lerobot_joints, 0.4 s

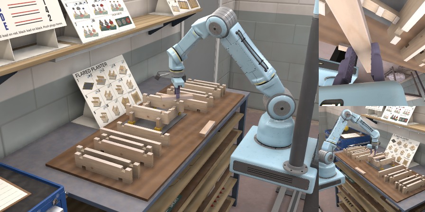R joints -22 34 -37 105 11 58 98, 548 -35 171, -1 0 -100, 62 -79 -1, 29. Torso joints 579. Base. Camera -176 1446 795, 45 -81 -39, -88 -48 0
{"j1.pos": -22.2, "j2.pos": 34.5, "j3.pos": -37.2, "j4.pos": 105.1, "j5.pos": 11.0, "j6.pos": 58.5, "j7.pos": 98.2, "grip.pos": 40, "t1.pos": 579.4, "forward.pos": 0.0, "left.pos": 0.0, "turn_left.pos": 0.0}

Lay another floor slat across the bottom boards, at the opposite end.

{"j1.pos": -20.2, "j2.pos": 41.7, "j3.pos": -41.2, "j4.pos": 91.6, "j5.pos": 11.8, "j6.pos": 69.3, "j7.pos": 109.8, "grip.pos": 0, "t1.pos": 579.4, "forward.pos": 0.0, "left.pos": 0.0, "turn_left.pos": 0.0}
